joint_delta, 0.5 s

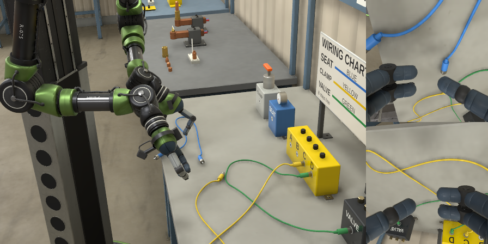R joints -16 -24 114 -54 -62 -80, 437 -218 132, 48 1 -88, -45 86 -23, 24, tips 0 -21 130, 12 19 130, -12 20 130. L joints -59 -35 110 -59 -66 -59, 292 89 71, 38 -24 -90, 82 53 20, 23, tips 0 21 129, 12 -19 130, -12 -19 130. Torso joints 827. Base. Camera 872 -1230 849, -35 82 -45, 93 37 -5

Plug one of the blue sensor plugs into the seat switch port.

R501500500500500500500t500500500i500500500m500500500 L176417558568273701501t500500500i500500500m500500500 B500500500
